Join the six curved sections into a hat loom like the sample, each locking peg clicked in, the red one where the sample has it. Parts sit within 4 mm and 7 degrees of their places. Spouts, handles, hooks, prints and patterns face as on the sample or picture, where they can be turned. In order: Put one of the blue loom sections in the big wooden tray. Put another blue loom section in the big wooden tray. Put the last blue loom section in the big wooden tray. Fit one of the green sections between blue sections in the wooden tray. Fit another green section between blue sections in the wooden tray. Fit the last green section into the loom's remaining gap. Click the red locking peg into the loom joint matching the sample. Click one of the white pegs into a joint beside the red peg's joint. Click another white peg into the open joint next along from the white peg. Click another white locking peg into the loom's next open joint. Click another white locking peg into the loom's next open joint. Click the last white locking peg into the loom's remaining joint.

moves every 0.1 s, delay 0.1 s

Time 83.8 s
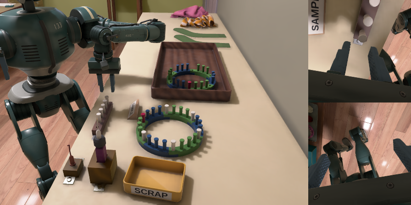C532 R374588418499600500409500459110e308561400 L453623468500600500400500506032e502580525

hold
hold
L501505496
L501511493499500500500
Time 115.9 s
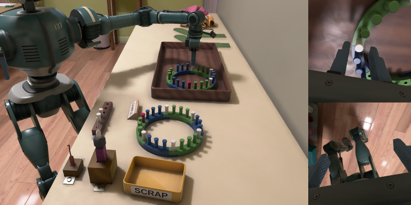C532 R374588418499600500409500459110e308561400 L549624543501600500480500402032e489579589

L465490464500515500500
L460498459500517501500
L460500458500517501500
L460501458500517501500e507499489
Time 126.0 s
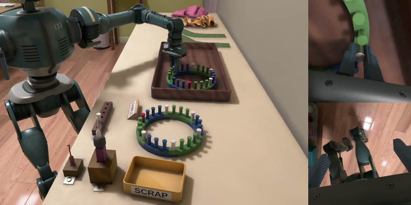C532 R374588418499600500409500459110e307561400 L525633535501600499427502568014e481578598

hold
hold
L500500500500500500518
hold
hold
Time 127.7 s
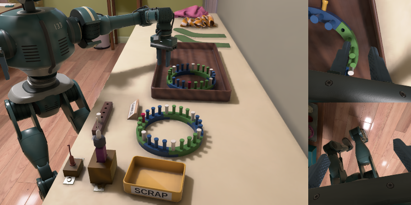C532 R374588418499600500409500459110e307561400 L509617514501600499418501557032e490579588

L467501454500491501500
L467501455500491500500
L466502455500491500500
L467502454499491501500
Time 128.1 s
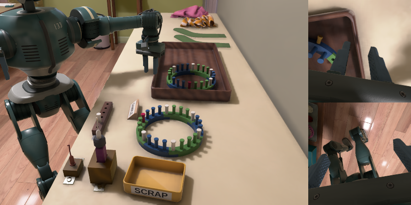C532 R374588418499600500409500459110e307560400 L495617495501600500411501546032e499579571

L467502454499490501500
L467503455500490500500e509499446
L467503455500491500500e505498445
L467503455499491500500e500499445
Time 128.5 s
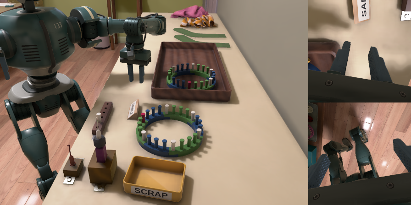C532 R374588418499600500409500459110e307560400 L480618476501600500406501533032e504580549

L466504455500491501500e496500445
L466504455500491501500e490497445
L467504455499491500500
L467504455499491500500
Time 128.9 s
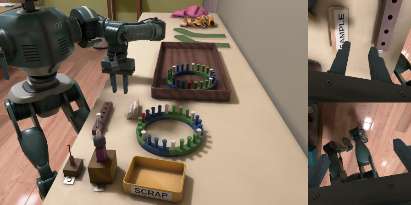C532 R374588418499600500409500459110e307560400 L466620457500600501402500520032e502579525

L469504457500492500500
L472505462500493500500
L479506472499494500500
L487507483499496501500
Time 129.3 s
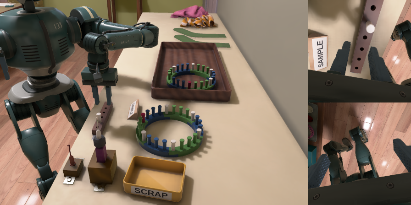C532 R374588418499600500409500459110e307561400 L453622440500600500400500509032e494579504

L494505492
hold
hold
hold
L501505496
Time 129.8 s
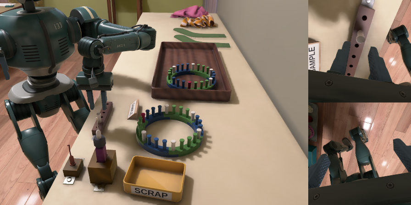C532 R374588418499600500409500459110e307561400 L450623437499600500400499506032e491580500

L500510493500500499500
L500515493
L500517495
L500517497
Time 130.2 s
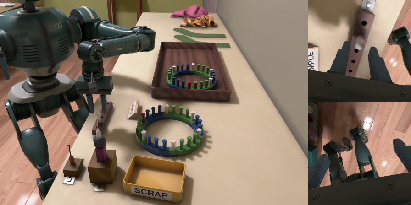C532 R374588418499600500409500459110e307561400 L450627435500600500400500506032e490581499

L500515499
L500509500
L500503500
hold
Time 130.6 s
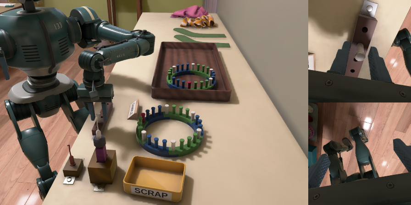C532 R374588418499600500409500459110e307561400 L451633434500600500400500506032e490585498

L500500500500500500468
hold
hold
hold
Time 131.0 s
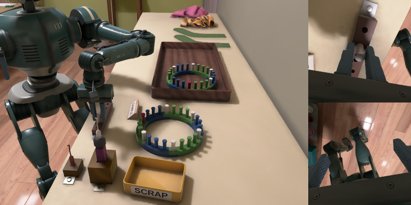C532 R374588418499600500409500459110e307561400 L451633434500600500400500506016e490585498

hold
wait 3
L500491500
L500482500
L500472500e500482498
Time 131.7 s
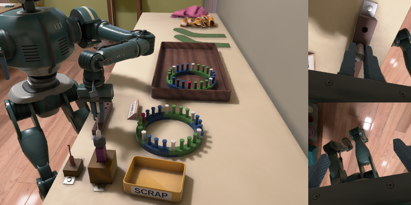C532 R374588418499600500409500459110e307561400 L451632434500600500400500506014e490584498

L501467502
L510465511500498500500
L520470523500497500500
L530481534500496500500
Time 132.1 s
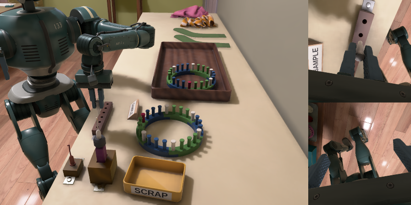C532 R374588418500600500409500459110e307560400 L452619436500600500400500505014e491577500

L535492540500495500500e523492548
L537498542500494501500e521491553
L537498542501494500500e517493554
L537499542501494500500
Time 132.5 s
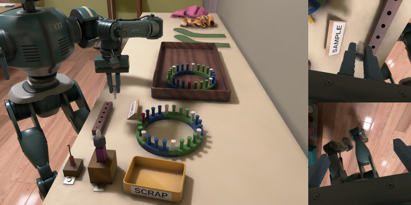C532 R374588418499600500409500459110e307561400 L466614451500600499400500498014e500573518

L537499543501494500500
L538500543500494500500
L538501542500494500500
L537501542501494500500
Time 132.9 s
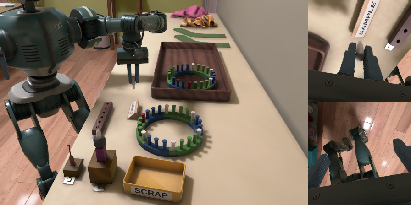C532 R374588418500600500409500459110e307561400 L482613469500600499401500489014e504574541

L537502542501495500500
L537502543500495499500
L537503543500494499500
L537503542500494500500
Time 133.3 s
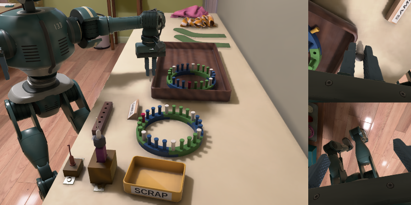C532 R374588418500600500409500459110e307561400 L498614487500600499402500481014e502577561

L536504541501494500500
L534505538501495500500
L529507533500496500500
L519514522500497499500
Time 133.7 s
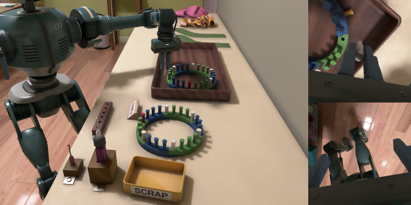C532 R374588418500600500409500459110e307561400 L513616504500600499404500473014e497578576

L510521511
L504523504
L501520501
L499512500
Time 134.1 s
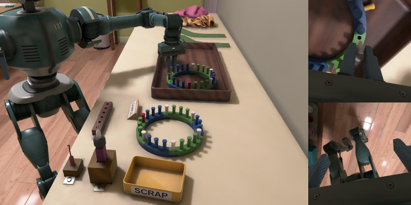C532 R374588418499600500409500459110e307561400 L519623511500600500404500471014e494580582

hold
L500501500
hold
hold
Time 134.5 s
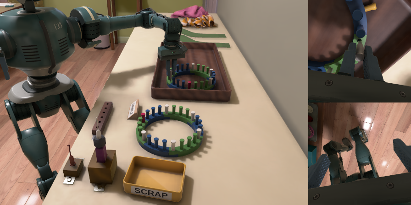C532 R374588418499600500409500459110e307561400 L519626511501600499404500471014e494580582

L501501500500499500500
L501503500
L501506499
L500506499
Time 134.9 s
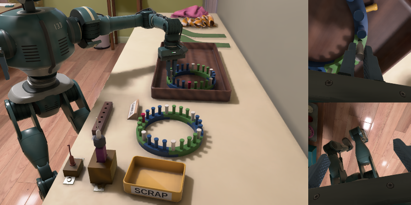C532 R374588418499600500409500459110e307561400 L519627511500600499405500470014e494580582

L500506500
L500505500
L500506500
L500507500
